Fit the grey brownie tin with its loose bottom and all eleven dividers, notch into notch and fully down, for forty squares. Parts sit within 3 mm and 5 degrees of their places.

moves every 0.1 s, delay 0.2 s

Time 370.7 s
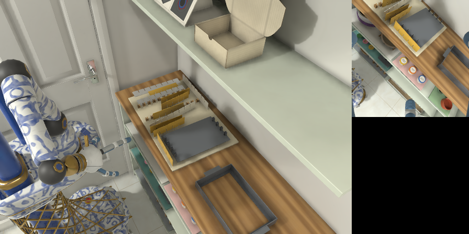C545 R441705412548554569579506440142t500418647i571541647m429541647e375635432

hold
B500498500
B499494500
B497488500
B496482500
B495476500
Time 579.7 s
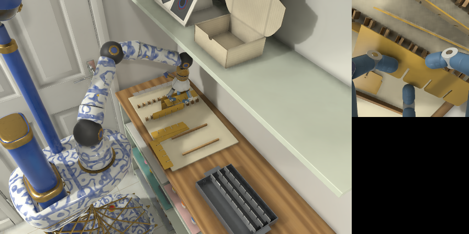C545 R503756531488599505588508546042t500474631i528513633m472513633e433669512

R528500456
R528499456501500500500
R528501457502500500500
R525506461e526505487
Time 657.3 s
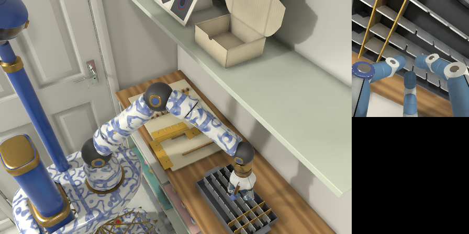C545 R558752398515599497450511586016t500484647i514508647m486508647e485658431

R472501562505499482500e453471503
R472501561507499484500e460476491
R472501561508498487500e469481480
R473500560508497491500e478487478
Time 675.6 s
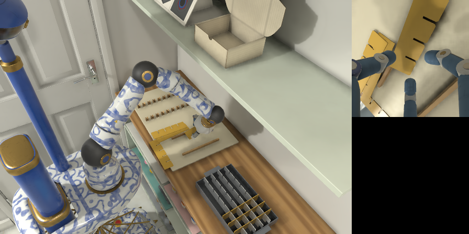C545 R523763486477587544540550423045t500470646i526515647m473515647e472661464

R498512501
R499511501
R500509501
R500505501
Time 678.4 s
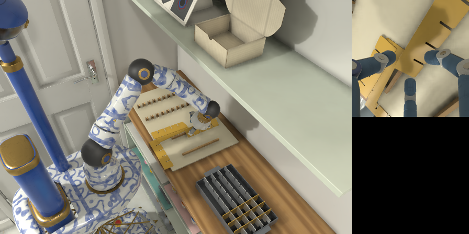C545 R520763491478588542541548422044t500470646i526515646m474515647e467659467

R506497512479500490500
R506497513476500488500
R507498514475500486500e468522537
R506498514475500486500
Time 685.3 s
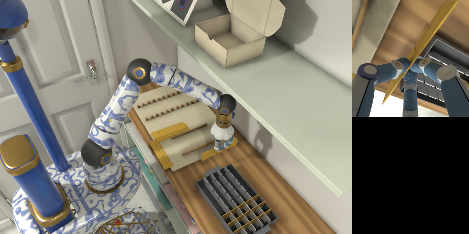C545 R544745442500600501548501412000t500491646i505503646m494503646e469655459

R514499439500499499500
R514500442
R513501447499499500500
R510508459
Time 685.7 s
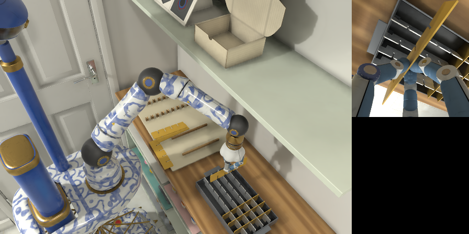C545 R550745417500600501549501413000t500491646i505503646m494503646e479658448

R506514472
R503517486
R502515495
R500509500
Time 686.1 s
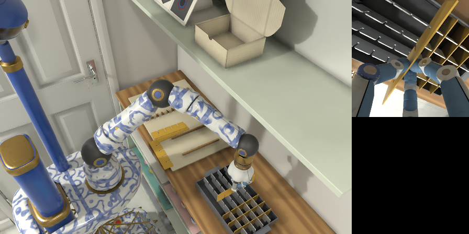C545 R554748399499600501550501414000t500491646i505503646m494503646e487662439

R500503500
hold
hold
R500501499502499502500
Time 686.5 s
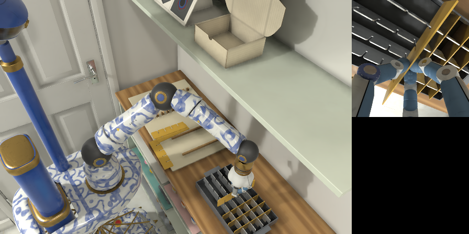C545 R555752398500600501550501414000t500491646i505503646m494503646e489664438

R501502498504498504500
R501503498
R500503500
R499504501
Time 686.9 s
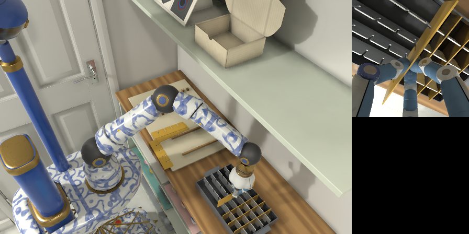C545 R555752397496600504551505414000t500491646i505503646m494503646e491665436

R500505500
R500506499
R500505500
R500506500
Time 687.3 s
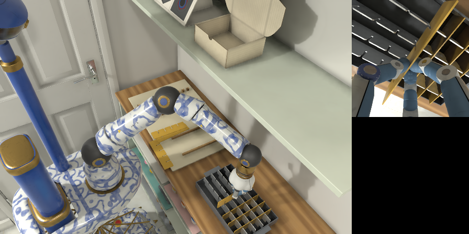C545 R555755397496600504552506415000t500491646i505503646m494503646e491666436

R500508500
R500510500
R499512500
R499513500
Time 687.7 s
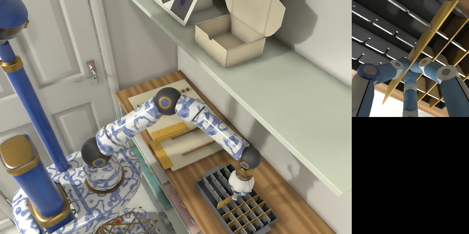C545 R555758397496600504552506415000t500491646i505503646m494503646e492668436

R500512500
R500510500
R500507500e504506502
hold
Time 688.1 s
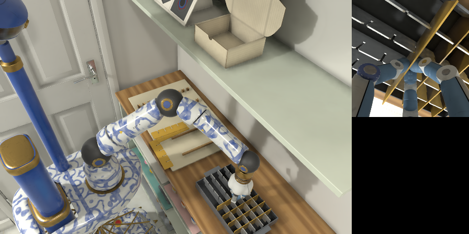C545 R555763397496600504552506414000t500491646i505503646m494503646e493669436

hold
hold
Rt500512494i486492490m515491490
R500499499t500504498i495497497m505497497
R500498499t500499500i501500500m499500500
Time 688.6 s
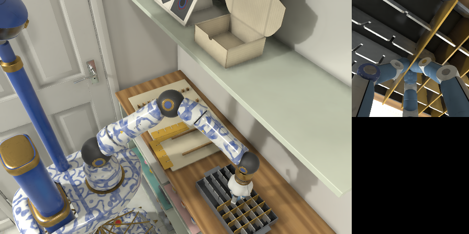C545 R555764397496600504552506415000t500491646i505503646m495503646e494671436

R501496498t500499500i501500500m499501500
R500493499t500499500i501501500m498501500
R500491500t500498499i501501499m498501499
R498491503t500495499i505503499m494503499
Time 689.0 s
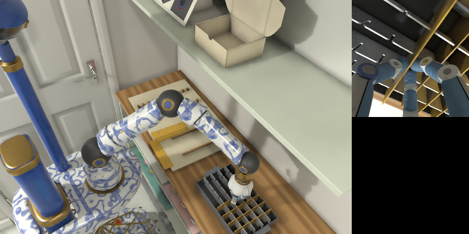C545 R555763397496600504552506415003t500488647i507504646m493504647e494671436

R497493505t500495500i506503500m494503500
R496496506t500498501
R497499506
R498503504t500501500
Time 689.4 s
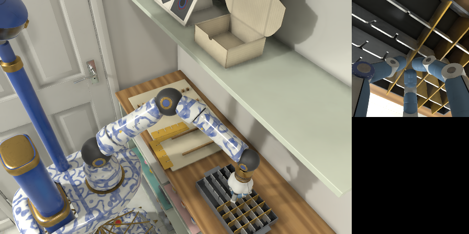C545 R554760398496600504552506415012t500484646i511507646m489507646e493669437

R499505502500500501500
R499505500
R500504500
R500502500
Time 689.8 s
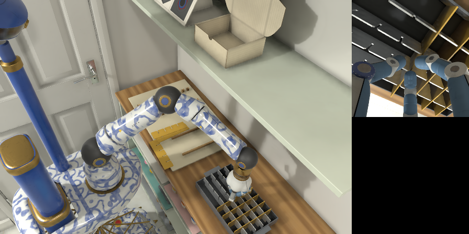C545 R553761400496600504551506414015t500484647i513508646m486508646e492668438

R500503500
hold
Ri501501501
Rm499501501
Rm499502501
R500501501t500497500i504503502m496503502
R500496501t500491500i510507501m490507501
R498489502t500486500i517510501m484511501
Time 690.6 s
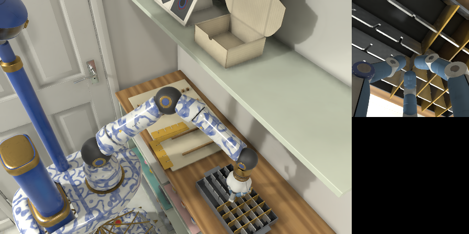C545 R553761399496600504551506414015t500484647i513507646m487507646e492669438

R492482506501497500500i513507500m488508500
R483480513501492500500i505503500m495503500
R472485522502486501500m500499500
R463492530502481503500i498499500
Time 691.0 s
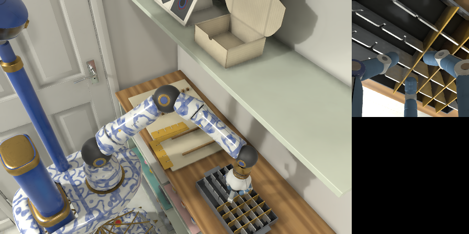C545 R552758401496600504553506415043t500472647i526515647m474516647e490666438

R457497536503477504500e469475515
R453499539503473504500e466476513
R452500540503472504500e466477510
R453500539503471505500
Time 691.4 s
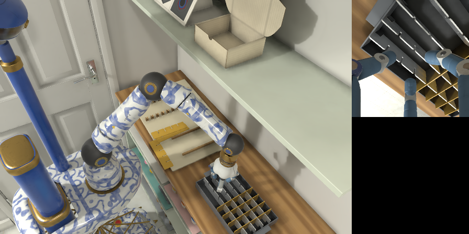C545 R538753412492599506572510431044t500470647i526515647m474515647e479655443

R454500538502471505500
R454500537501471506500
R454499538501471506500
R455500538501471506500
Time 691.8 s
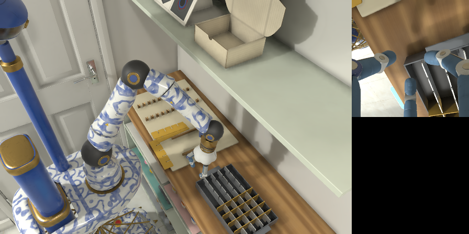C545 R519754428485599505593516466044t500470647i526515647m474515647e464646446

R453500539500471506500
R452500540500472506500
R454500538500474505500
R458501535500477504500
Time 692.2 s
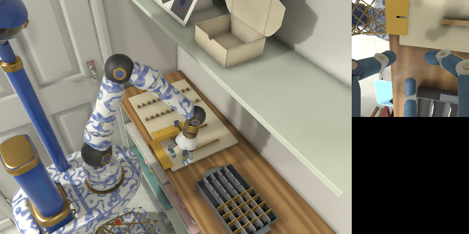C545 R500753443477597498597524506044t500470647i526515647m474515647e452640446

R466506528499482504500
R474511521499487503500
R486514512500491502500
R494514505500495501500e503506514
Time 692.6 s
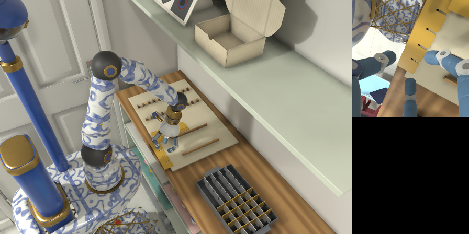C545 R483754457474596488588529537044t500470647i526515647m474515647e444638446

R499509501500498501500
hold
hold
R500500499
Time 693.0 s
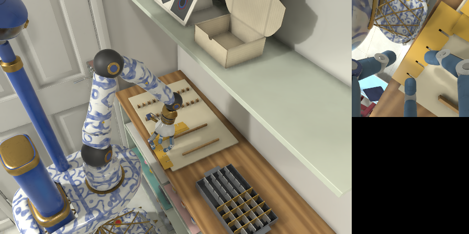C545 R479760460473595485584531544044t500470647i526515647m474515647e444639451

R501502500
R502510502
R503519503
R502521503
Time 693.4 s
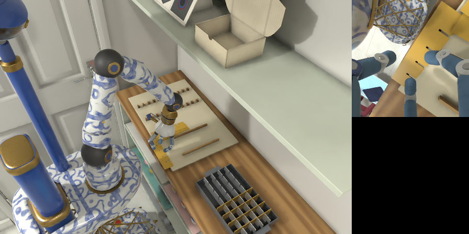C545 R479760460473595485584531544044t500470647i526515647m474515647e444640452

R501517501
R500513500
R500511500
R500508500
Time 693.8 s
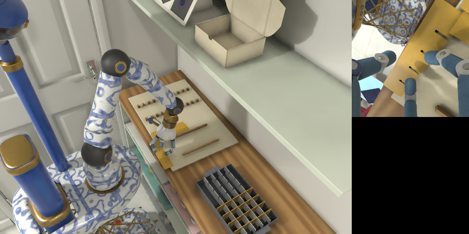C545 R480767461472595485584531544044t500470647i526515647m474515647e449643457

R500505499
R500504499
hold
Rm499502501
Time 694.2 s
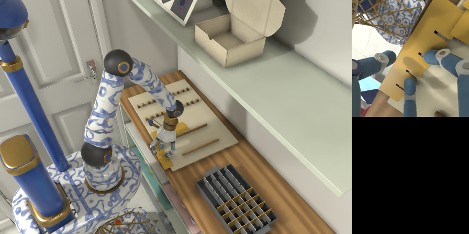C545 R480770461473595486584531544043t500470647i526514646m474514646e450645459

Ri500503501
R500503500m499503501
R503502502
R508501504i501504501m499504501
R513501507i501505501
R516501509m498505501
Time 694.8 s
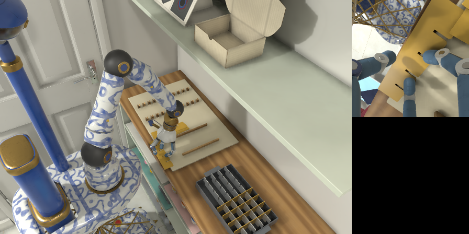C545 R480771461473595486584531544042t500470647i525513646m475513646e451645459

R516501509m499501500
R516501508i502503501
R515501508
R513500507
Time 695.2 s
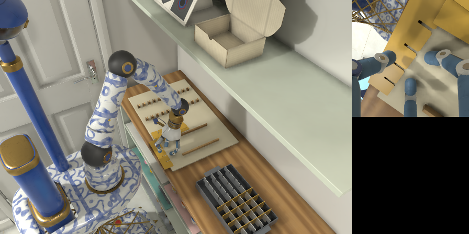C545 R486771464473595485584531544044t500470647i525515647m474515646e453648462

R508498504m499502501
R503495501
R500490500m500499500
R500485500i500499500
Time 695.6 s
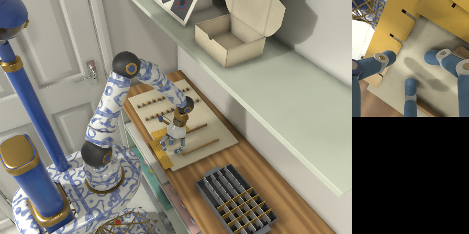C545 R491771467472595485584531544045t500470647i526516647m474516647e456650463

R500480500i499497499
R500478500
R500484500
hold
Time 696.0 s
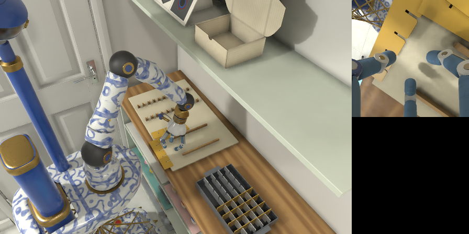C545 R491766467473595485584531544046t500470647i527517647m473515647e453647460

R500499500
hold
hold
R499499500501503500500
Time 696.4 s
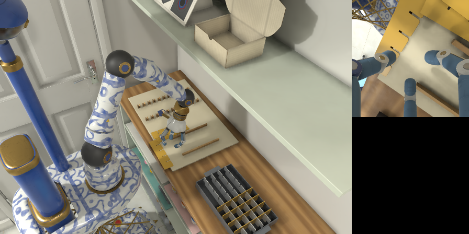C545 R491761467473595485584531544044t500470647i526515647m474515647e452645458

R497499500501507499500
R496498499501511499500e494497498
R494496498500515498500
R494495498501520498500
R493495497501523497500
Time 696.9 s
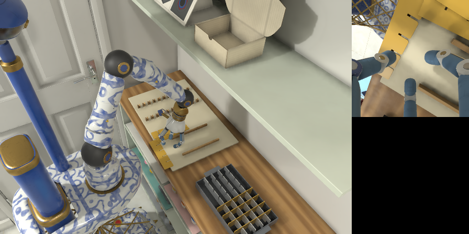C545 R490760467473595489588530537044t500470647i526515647m474515647e450644458

R492495498501526497500
R491495498500528497500
R491494498500529497500
R492494498500529496500
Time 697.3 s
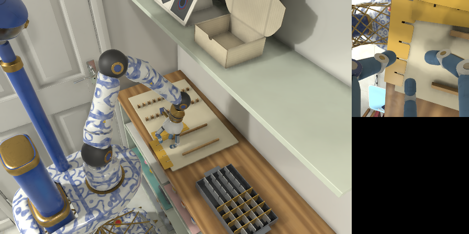C545 R487759466475597498596526507044t500470647i526515647m474515647e446641453

R492495498499530496500
R491495498499530497500
R491495499498529497500
R491494499498529497500
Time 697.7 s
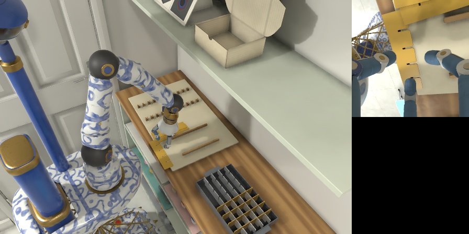C545 R484757466481598507592520467044t500470647i526515647m474515647e441637446

R491494499498528498500
R491495498498526498500
R492496499498523499500
R493496500498520499500
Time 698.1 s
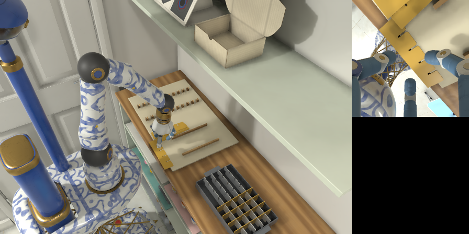C545 R480754466489599510571515432044t500470647i526515647m474515647e435634437

R494496500498515499500
R496497499499510499500
R498498499500506500500
hold
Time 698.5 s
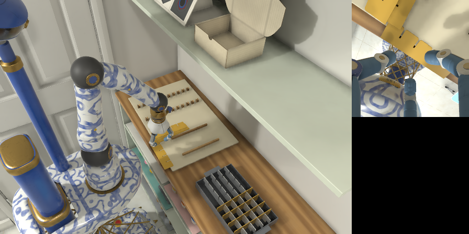C545 R478753465495599510549511414044t500470647i526515647m474515647e432632430

R500500500
hold
hold
Rt500493502i506504502m494504502
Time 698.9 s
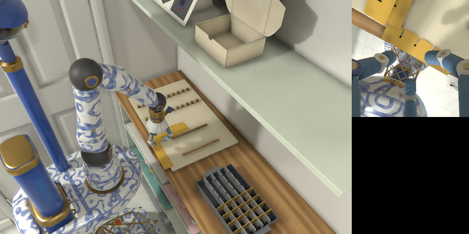C545 R477752465495599510545511411044t500470647i526515647m474515647e432632428

Rt500476505i521512505m480512505
Rt500460502i535520502m465520502
Rt500461499i538521498m463522498
Rt500471495i527515495m473515495
hold
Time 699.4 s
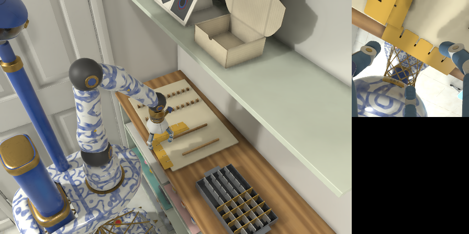C545 R477752465495599510545511411088t500447651i544526651m456526651e432632428

Rm495503498
hold
hold
R500500500t500505500i497499500m502499500
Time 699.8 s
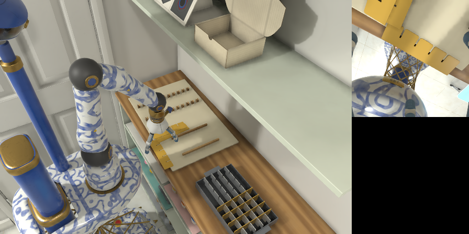C545 R477752465495599510545511411142t500419646i571541647m429541647e432632428

R500501500t500514500i492496500m507496500
R500502500499500500500i489494500m510494500
R500502500t500510500i490494500m509494500
R500502500t500506500i490494500m509495500
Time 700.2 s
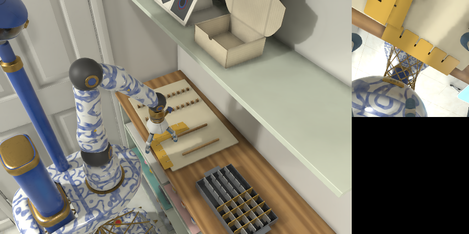C545 R477753465495599510545511411133t500428647i565538647m434538647e432632428

R500503500t500504500i490494500m509495500
R500503500t500504500i490494500m509495500
R500503500t500505500i490494500m509495500
R500503500t500507500i490494500m509495500
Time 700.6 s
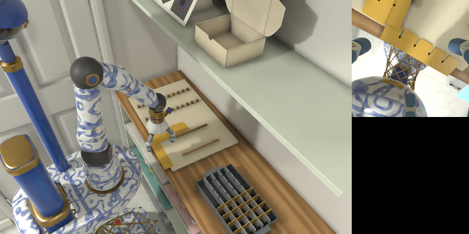C545 R477754465495599509545510411109t500436647i553530647m446531647e432632430

R500504500t500508500i490494500m510495500
R500504500t500508500i490494496m510494500
R500504500t500508500i490494492m510494496
R500504500t500508500i496498496m510494491
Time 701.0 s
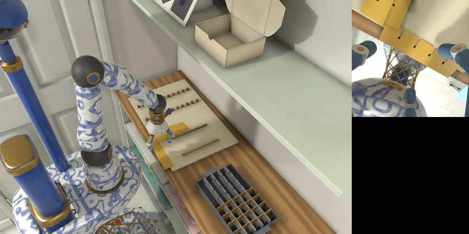C545 R477755465495599509545510411086t500444647i541523647m456525647e433632432

R500505500t500508500i497498495m504497496
R501505499t500511494m503498495
R500505500t500509496i496498499m503498499
R500505500t500512499i486492494m515491492
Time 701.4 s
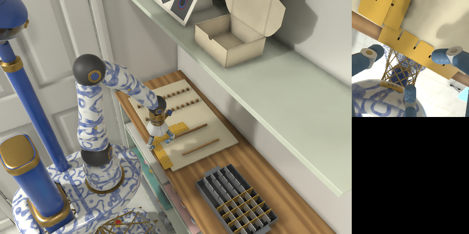C545 R477757465495599509545510411066t500454647i533519640m466519641e433633435

R500505500t500502498i500500499m500500499
R500505499t500504497i498499499m502499499e500502509
R500504500t500510495i492495497m508496497
R500504500t500499497i504503501m496503501
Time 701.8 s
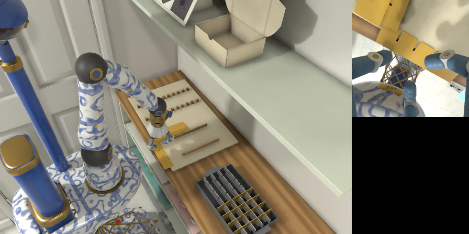C545 R477760465495599509545510411048t500465642i526515637m474515637e434633438

R500504500
R500503500
R500503500
Rt500499500
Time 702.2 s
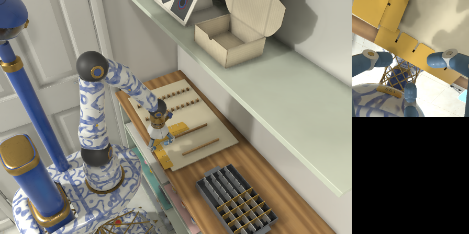C545 R477761465495599509545510411052t500465639i529517638m471517638e434634441

R500502500
R500502500
R500502500
R500502500
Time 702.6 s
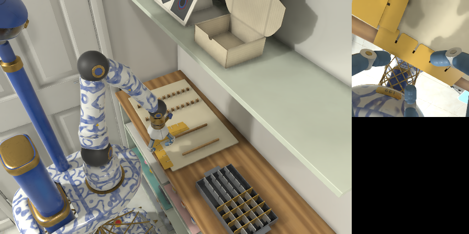C545 R477762465495599509545511411057t500464639i531519638m469518638e434635442

hold
R500501500
hold
hold
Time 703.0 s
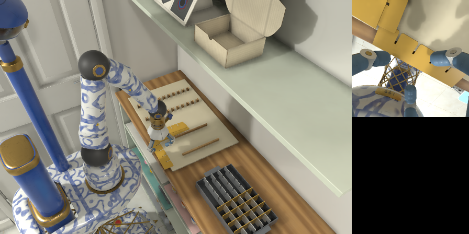C545 R477763465495599509545510411057t500464639i531519638m469518638e435635443

hold
R500508500500499499500
R500516501501499498500
R500519501
R500517499
